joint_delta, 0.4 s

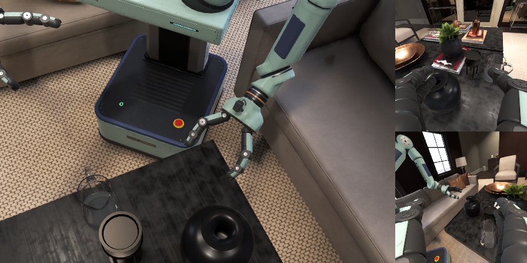R joints 18 34 -1 108 37 88 -63, 570 -129 1027, 12 98 -17, 95 -16 -28, 152, tips 0 -92 177, 15 90 178, -15 90 178. L joints 34 34 -7 133 107 60 -114, 581 357 845, 83 -31 -47, -36 -93 -2, 121, tips 0 72 178, 15 -71 179, -15 -71 179. Torso joints 463. Camera 1118 418 1838, -51 -11 -85, -33 94 8

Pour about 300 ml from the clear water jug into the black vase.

R500501500499499501500500 L454605516495578505406507t500504499i500497499m500497499
